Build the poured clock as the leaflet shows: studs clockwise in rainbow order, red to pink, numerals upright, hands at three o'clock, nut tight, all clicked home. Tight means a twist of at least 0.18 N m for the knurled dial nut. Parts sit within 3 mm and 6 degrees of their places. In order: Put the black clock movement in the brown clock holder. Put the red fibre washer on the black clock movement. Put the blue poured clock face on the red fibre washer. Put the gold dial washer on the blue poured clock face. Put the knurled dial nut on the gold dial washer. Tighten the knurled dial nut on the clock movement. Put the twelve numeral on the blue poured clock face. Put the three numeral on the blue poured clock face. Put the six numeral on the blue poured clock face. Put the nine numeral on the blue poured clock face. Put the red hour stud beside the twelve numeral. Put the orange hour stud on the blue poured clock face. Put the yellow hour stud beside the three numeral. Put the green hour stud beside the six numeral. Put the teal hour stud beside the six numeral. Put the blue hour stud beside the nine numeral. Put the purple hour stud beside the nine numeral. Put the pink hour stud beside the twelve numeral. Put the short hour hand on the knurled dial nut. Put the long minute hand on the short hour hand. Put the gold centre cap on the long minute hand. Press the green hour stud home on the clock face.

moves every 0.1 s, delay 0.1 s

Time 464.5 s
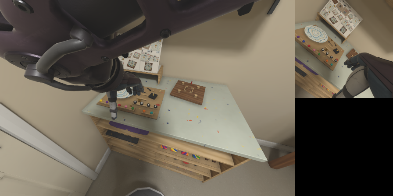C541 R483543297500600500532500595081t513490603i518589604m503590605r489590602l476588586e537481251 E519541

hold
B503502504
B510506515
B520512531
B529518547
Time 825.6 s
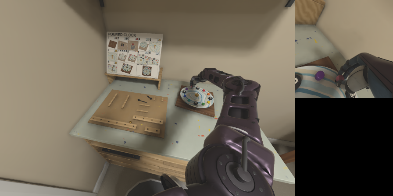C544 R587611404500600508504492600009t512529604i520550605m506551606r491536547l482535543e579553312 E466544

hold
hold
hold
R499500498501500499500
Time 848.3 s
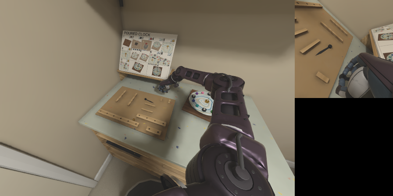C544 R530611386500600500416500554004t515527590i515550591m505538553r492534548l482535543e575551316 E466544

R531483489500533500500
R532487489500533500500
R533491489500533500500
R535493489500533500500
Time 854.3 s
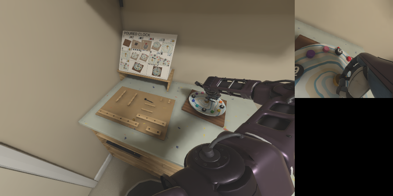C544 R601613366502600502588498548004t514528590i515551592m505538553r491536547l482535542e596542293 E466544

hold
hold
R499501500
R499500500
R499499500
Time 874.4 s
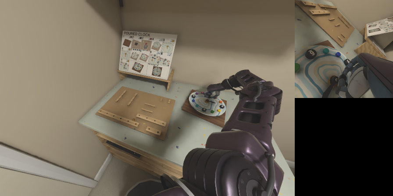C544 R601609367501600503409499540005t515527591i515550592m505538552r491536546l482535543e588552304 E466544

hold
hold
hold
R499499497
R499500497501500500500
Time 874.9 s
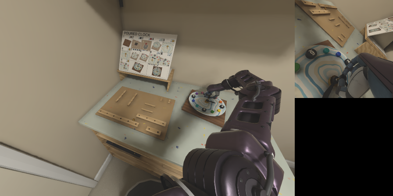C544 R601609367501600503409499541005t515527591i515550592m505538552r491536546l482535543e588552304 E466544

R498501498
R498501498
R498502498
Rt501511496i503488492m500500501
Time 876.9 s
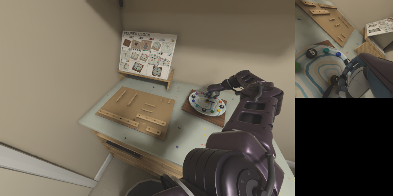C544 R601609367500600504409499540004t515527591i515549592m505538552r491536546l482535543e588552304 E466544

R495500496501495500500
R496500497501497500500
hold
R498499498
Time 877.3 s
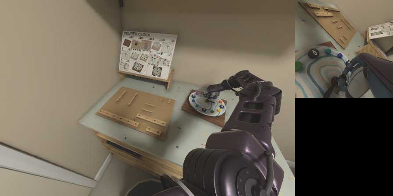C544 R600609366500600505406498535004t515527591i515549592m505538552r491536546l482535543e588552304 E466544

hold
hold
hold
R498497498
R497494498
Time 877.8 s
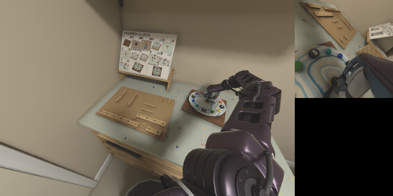C544 R600609366500600505406498535004t515527591i515549592m505538552r491536546l482535543e588552304 E466544

R497492498500503500500
R498490498500505500500
R499492498500505500500
hold
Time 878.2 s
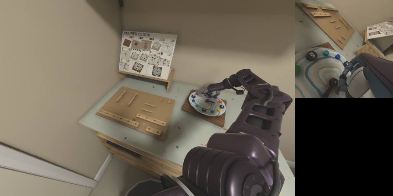C544 R600606366500600505408498539004t515527591i515549592m505538552r491536546l482535543e591554300 E466544

hold
hold
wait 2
R497498498
hold
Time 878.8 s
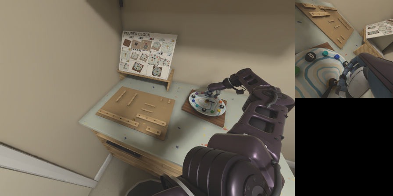C544 R600606366500600505408498540004t515527591i515549592m505538552r491536546l482535543e592554299 E466544

hold
R498499498
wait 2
R497499498
R496499499 B499499500
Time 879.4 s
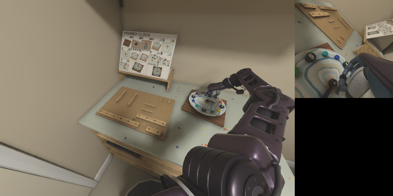C544 R600606366500600505408498540004t515527591i515549592m505538552r491536546l482535543e592554299 E466544

R494499500 B497498499
R492499502 B495497498
R490499502500499500500 B493496498
R488499503 B492495498
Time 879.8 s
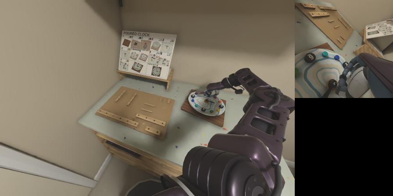C544 R597606367500600505408498539004t515527591i515549592m505538552r491536546l482535543e592554299 E466544

R486499504 B491494498
R484499506 B490494497
R482499506501499500500 B488493497
R481499506 B487492496
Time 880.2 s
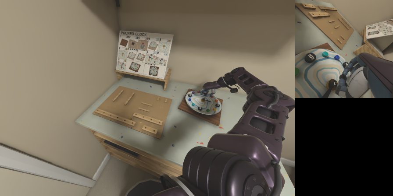C544 R592606369500600505408499539004t515527591i515549592m505538552r491536546l482535543e592553299 E466544

R480499506 B487492496
R479499508500499500500 B486491496
R478499509 B486491496
R478499508500499500500 B485491496
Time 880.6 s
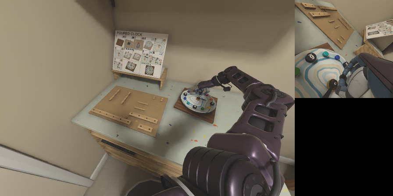C544 R585606373501600505407499538004t515527591i515549592m505538552r491536546l482535543e591552301 E466544

R478499508 B485491496
R477498508500499500500 B485491496
R479499507 B486491496
R480500507 B487491496
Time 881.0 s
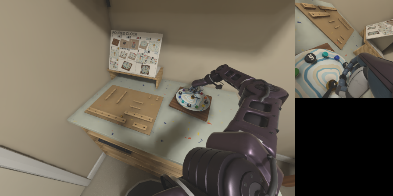C544 R576605377500600505407499537004t515527591i515549592m505538552r491536546l482535543e588550304 E466544

R480499507501499500500 B487492496
R481499507 B487492496
R483499505 B488493497
R484499504 B490493497
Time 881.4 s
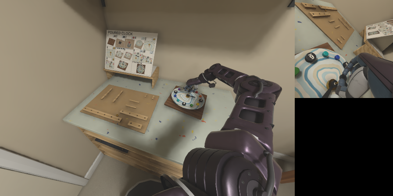C544 R568605380500600506407498536004t515527591i515549592m505538552r491536546l482535543e585549308 E466544

R486499504500499500500 B491495497
R488499504 B493495498
R490499503 B494496499
R493499501 B496497499
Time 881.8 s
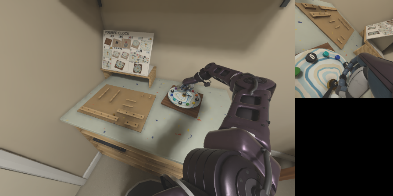C544 R563605382500600506406498535004t515527591i515549592m505538552r491536546l482535543e583548310 E466544

R495500501 B497499499
hold
R498499499
hold
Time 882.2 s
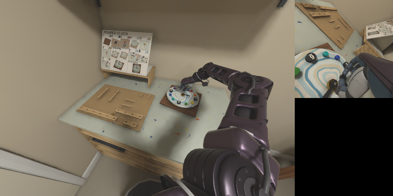C544 R562606382500600506406498535004t515527591i515549592m505538552r491536546l482535543e582548310 E466544

hold
R500501499500497501500
R501502500500494502500
R501503501500491503500
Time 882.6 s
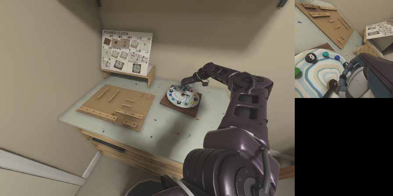C544 R563606382499600505405498533004t515527591i515549592m505538552r491536546l482535543e581548311 E466544

R502504501500490504500
R502504500500491504500
R501503499500493503500
R499503498e490512507
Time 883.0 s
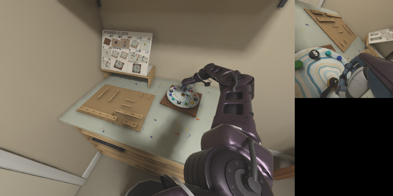C544 R564608383493600505402493521004t515527591i515549592m505538552r491536546l482535543e574551317 E466544

R499502498e496509504
R500502498e499506502
R500500498500500500500
hold
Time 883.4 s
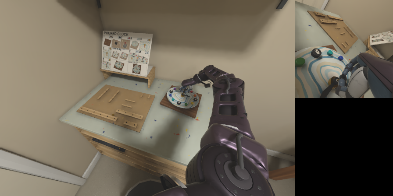C544 R564610383493600505402492519004t515527591i515549592m505538552r491536546l482535543e573554318 E466544

hold
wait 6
R499500498
hold
hold
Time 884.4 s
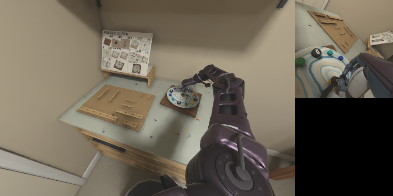C544 R564609383492600505402492519004t515527591i515549592m505538552r491536546l482535543e573554317 E466544

hold
R499500498
R499501498
R499501498e500505500
R499502498e500506500
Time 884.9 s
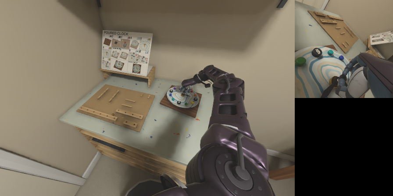C544 R564610383492600505402492518004t515527591i515549591m505538552r491536546l482535543e573554317 E466544

R499502498e500505500
Re499502501
hold
hold
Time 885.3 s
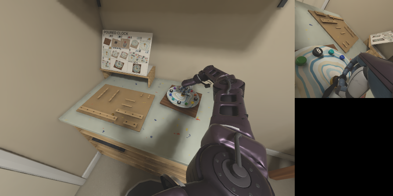C544 R564610383492600504402492519004t515527591i515549591m505538552r491536546l482535543e573555317 E466544

R499501498500499500500
R499503498500497500500
R499504498500497500500
R499504498
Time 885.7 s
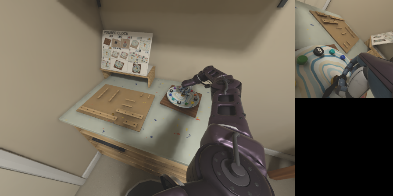C544 R564612383492600504402492516004t515527591i515549591m505538552r491536546l482535543e571556319 E466544

R499505498
R499505498
R499505498t500509496i502491495m500500501
R499507498t500511495i502489494
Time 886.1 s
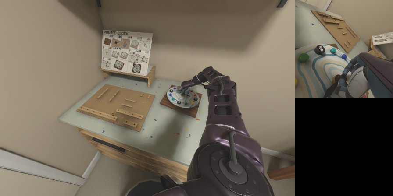C544 R564613383492600504402491516004t515527590i516549591m505538552r491536546l482535543e570558320 E466544

R499507498t501513495i502487493
Rt502513495i503486492
Rt502514495i503484491
Rt503516494i503483490
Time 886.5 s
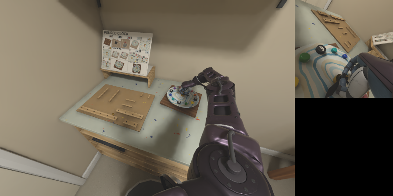C544 R564613383492600505402491516003t514528588i515549590m505538553r491536546l482535543e569558320 E466544

Rt503517493i504483489
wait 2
Rt503513496i503486493
Rt501504499i501495498
Rt500499500i500501500
Rt500496501i500503500
Rt499495502i499505500
Rt500493504i499507501m500499504r500499503l500499503
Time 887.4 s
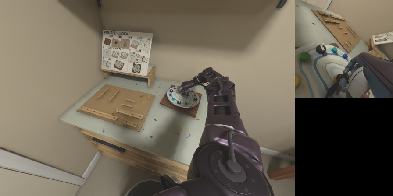C544 R564614383492600504402491516006t514527587i515552590m505538553r491536546l482535543e569558320 E466544

Rt500491504i499507501m500498506
Rt500490504i499504501m500499507r500498506l501498505
R499503499500500499500t500489505m500500505r500499503l500500503
R499498500497504495500t500497502m500501504r501498503
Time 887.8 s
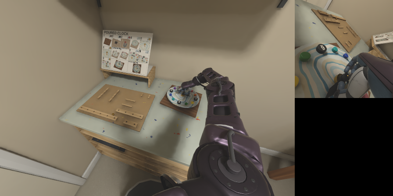C544 R564614383492600504402492516015t514520589i514558591m505536560r491534552l482533547e569558320 E466544

R499495501495510492500r500499503l500500501
R499493501496517494500r500500503l500500501
R499492500499520497500t500502500l501499502
R499493498500515499500t500503499
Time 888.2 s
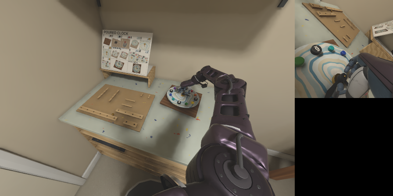C544 R564612383501600499406501535017t514518591i514558591m505537562r491534555l481534548e577553314 E466544

Rr500500501
hold
Rl500500501
hold
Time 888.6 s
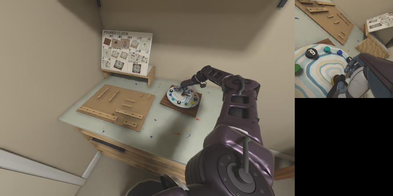C544 R564612383501600499408501540014t514521590i514558591m505537562r491534556l482533550e579552313 E466544

R499499498501500501500
R499499498501501501500
R499499497
R499500498
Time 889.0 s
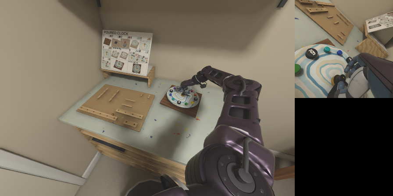C544 R564612383500600500409500541014t514521590i514558591m505537562r491534556l482533550e580552312 E466544

hold
hold
hold
Rt501504500i501496500
hold
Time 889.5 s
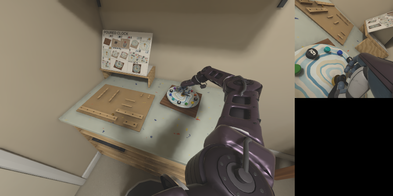C544 R564612383500600500409500541013t514522590i514558591m505537562r491534556l482533550e580552312 E466544

Ri501495500
Rt500500501i500496500
Rt500497500i500496500
Ri500496501
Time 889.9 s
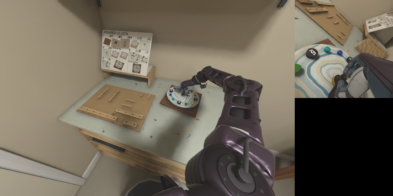C544 R564612383500600500409500541009t514523591i515552591m505537562r491534556l482533550e580552312 E466544

Ri501496500
Ri501495500
Ri501495500
Rt500502499i500499499
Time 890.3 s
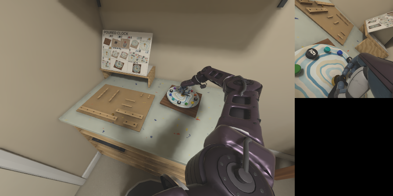C544 R564612383500600500409500541009t514521590i516548592m505537562r491534556l482533550e580552312 E466544

Rt500508498i501494496m500500499r500500498l500500499
Rt501514495i502489492m500500497l501500498
Rt500508497i501493495r500500497
Ri501492495m500500497l501500498
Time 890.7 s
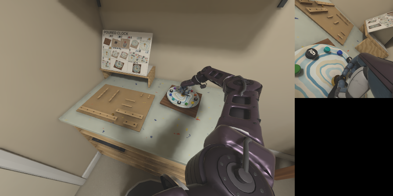C544 R564612383500600500409500541005t515525590i515548592m505537560r492534554l482533549e580552312 E466544

Rm500500497r500500498l501500498
Rt500505498r500500498
Rm500500497r500500498l500500498
R499499499500499500500
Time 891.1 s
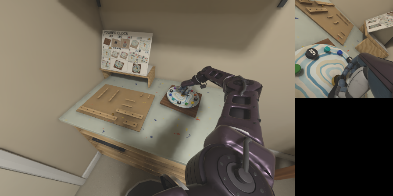C544 R564612383500600500409500541005t515525590i515549592m506537556r492533551l482533546e580552312 E466544

R499499499500495500500m500500498r500500498l500500498
R499499498501491500500m500500498r500500498
R498500498500492500500
R499500498500496500500m500501498r500501498l500501498
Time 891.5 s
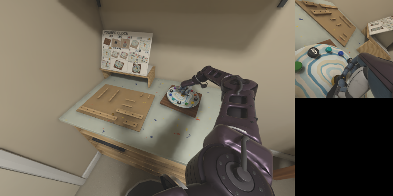C544 R564612383500600501405499533005t515525590i515548592m506537554r492533549l482533545e578553314 E466544

R499500499
Rt499506497i502490494
Rt499505497i502491494r500501499l500501499
hold
hold
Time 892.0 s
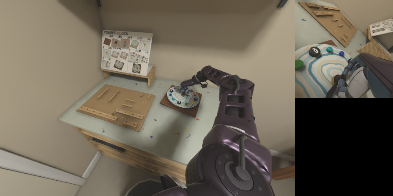C544 R564612383500600501405499532005t515525590i515549592m506538553r492535547l482535543e577553315 E466544

R499500499i502491495r499501499
R499502499500499500500
R499504499500498500500
R499506498t499507496i502489493r500501500
R499507498t499509496i502488493
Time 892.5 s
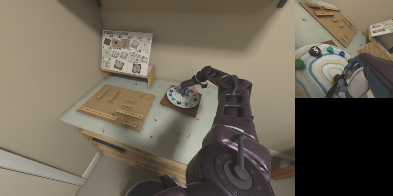C544 R564613383499600501405499530005t515525590i516549591m506538553r491536547l482535543e576554316 E466544

R499508499t500510495i503486491
R499507499t500512495i503486492
Rt501513494i503485491
Rt501514494i503484491
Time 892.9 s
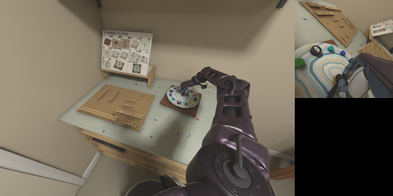C544 R564613384499600501405499530004t514526589i516547590m506538553r491536547l482535543e576554316 E466544

hold
Ri503485492
R499506499
R499507499
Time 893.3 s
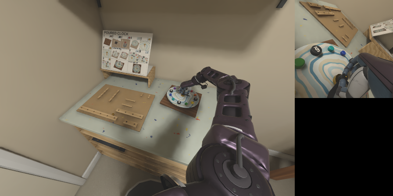C544 R564614384499600501405499530003t514527588i516547589m506538553r491536547l482535543e576554316 E466544

R499508500
hold
R499509500
hold
R499501501500500500500
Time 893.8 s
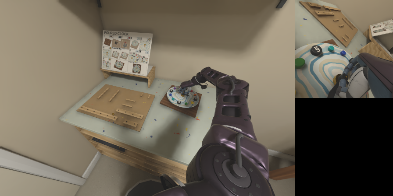C544 R564614384499600501405499531003t514527588i516547589m506538553r491536547l482535543e575555317 E466544

hold
R499502500t503514493i503485491
hold
hold
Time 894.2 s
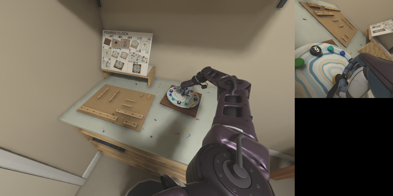C544 R564613383499600501405498531004t514527589i516547590m506538553r491536547l482535543e576554316 E466544

hold
hold
R499504499499499499500
R499506499
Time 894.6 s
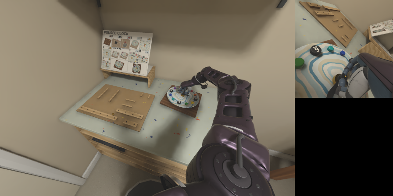C544 R564613383499600501405499530003t515527589i516548590m506538553r491536547l482535543e576554316 E466544

R499508499
R499509499
R499510499
R499511499
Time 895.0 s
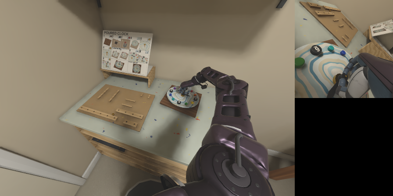C544 R564614384499600501405498530003t515527588i516548589m506538553r491536547l482535543e575555317 E466544

hold
R499511499
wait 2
R498507499
R498503499
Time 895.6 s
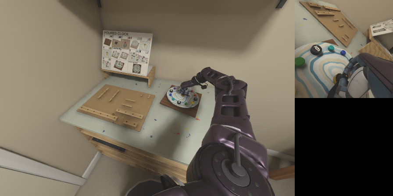C544 R564614384499600501405499530003t515528587i516548588m506538553r491536547l482535543e575555317 E466544

R498499499
R498497499t501510497i502488495
Rt500504498i500495498
R498499499t500499499i500500499
